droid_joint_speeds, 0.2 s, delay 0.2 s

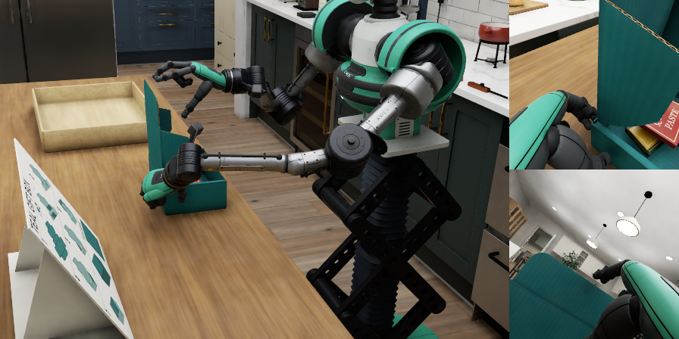R joints 32 20 -44 120 -37 -61 57, 563 -40 1107, 84 2 -54, 54 0 84, 96, tips 15 -12 123, 23 104 125, 6 107 125, -10 40 66, -21 39 60. L joints 58 25 -45 54 91 -65 -13, 602 96 898, -34 -49 -80, -85 53 4, 40, tips 15 -19 124, 24 -74 125, 6 -74 125, -10 -40 66, -21 -39 59. Torso joints 293. Base. Camera 844 1466 1552, -29 -88 -39, -95 30 2

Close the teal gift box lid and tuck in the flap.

[0.20, -0.14, 0.02, -0.58, -0.19, 0.32, 0.31, 0.00, 0.000, 0.000, 0.000, 0.000, 0.000, 0.000, 0.000, 0.000, 0.000, 0.000, 0.000, 0.000, 0.000, 0.000, 0.000, -0.01, 0.00, 0.00, 0.01, 0.00, 0.00, 0.00, 0.56, 0.000, 0.000, 0.000, 0.000, 0.000, 0.000, 0.000, 0.000, 0.000, 0.000, 0.000, 0.000, 0.000, 0.000, 0.000, 0.002, 0.000, 0.000, 0.00]
